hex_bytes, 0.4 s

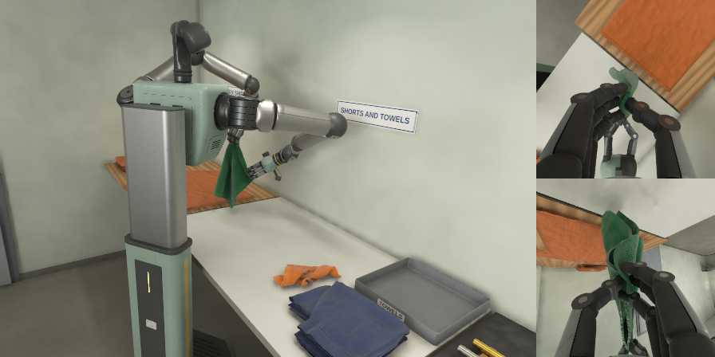R -59 488 1650, -78 55 29, -34 0 -94, 3, tips 0 -10 145, 23 2 145, 0 12 149, -23 -7 143. L -148 341 1687, -31 94 13, 36 -1 93, 3, tips 0 7 143, 23 -6 144, 0 -13 147, -23 -6 145. Base. Camera 722, 1 30 95, 100 -5 0

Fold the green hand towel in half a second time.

7F5802814800800800FFF8008008008008008008008008008008008008038017FA800800800FFF800800800800800800800800800800800800800800800
